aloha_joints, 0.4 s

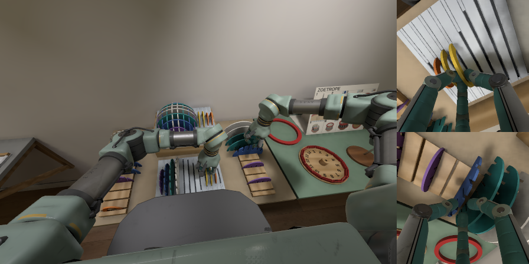R joints 95 54 -118 99 -113 77 -157, 481 -341 125, 0 0 -100, 100 0 0, 18, tips 0 -17 147, 15 9 147, -15 8 147. L joints 66 -1 -90 92 -149 118 144, 374 -81 86, -7 8 -99, 0 100 8, 0, tips 0 10 146, 4 -4 145, -6 -4 144. Torso joints 451. Base. Camera 104 -12 684, 65 -7 -76, -11 -99 0
[1.156, -0.015, -1.573, 1.613, -2.601, 2.051, 2.509, 0.00, 0.000, 0.010, 0.146, 0.004, -0.004, 0.145, -0.006, -0.004, 0.144, 1.652, 0.942, -2.066, 1.735, -1.973, 1.339, -2.736, 0.13, 0.000, -0.017, 0.147, 0.015, 0.009, 0.147, -0.015, 0.008, 0.147, 0.451, 0.000, 0.000, 0.000]

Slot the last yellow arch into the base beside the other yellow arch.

[1.128, 0.010, -1.550, 1.616, -2.595, 2.010, 2.491, 0.31, 0.000, -0.022, 0.122, -0.030, 0.018, 0.107, 0.029, 0.017, 0.109, 1.652, 0.941, -2.066, 1.734, -1.972, 1.340, -2.737, 0.13, 0.000, -0.017, 0.147, 0.015, 0.009, 0.147, -0.014, 0.009, 0.146, 0.451, 0.000, 0.000, 0.000]
